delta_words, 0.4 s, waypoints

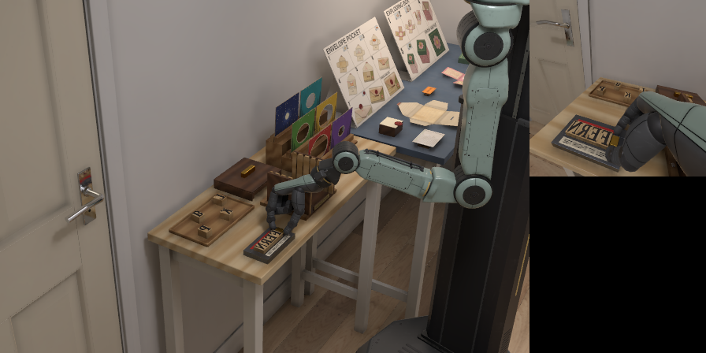R 52 1144 1704, -26 89 -39, -83 1 56, 15, tips 20 31 148, 21 76 150, 8 54 76, -14 52 67. Base. Camera 1181, 0 50 86, 100 -1 0

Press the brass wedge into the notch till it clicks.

R right 10 up 22 near 9 tipaway 5 ccw 1 tipright 3 close 2t500502500i499502500m500499508r500498508 B500500500
